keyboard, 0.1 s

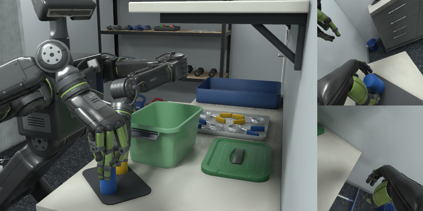R -105 290 626, 0 100 0, 90 1 -44, 24, tips 15 27 124, 23 66 126, 6 66 125, -10 40 66, -22 39 59. L -137 414 819, -10 99 4, 7 -4 100, 60, tips 15 -9 124, 24 -84 125, 6 -84 125, -10 -41 66, -21 -39 60. Base. Camera 487, 0 28 96, 100 0 0

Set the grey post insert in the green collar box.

L> x7 thumb 0 -7 0 index 0 7 0 middle 0 7 0
